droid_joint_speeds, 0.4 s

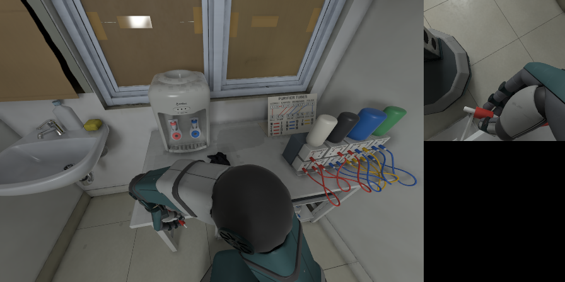R joints -72 23 108 61 -57, 197 357 791, 33 -62 -71, -54 50 -68, 9, tips 15 32 124, 21 56 126, 4 55 125. Torso joints 437. Base. Camera 22 190 1397, 73 15 -66, 20 -98 0

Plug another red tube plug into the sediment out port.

[-0.04, -0.37, -0.28, 0.60, 0.22, 1.00, 0.000, 0.007, -0.002, 0.001, -0.003, -0.001, -0.001, -0.006, -0.001, 0.000, 0.000, 0.000, 0.000]
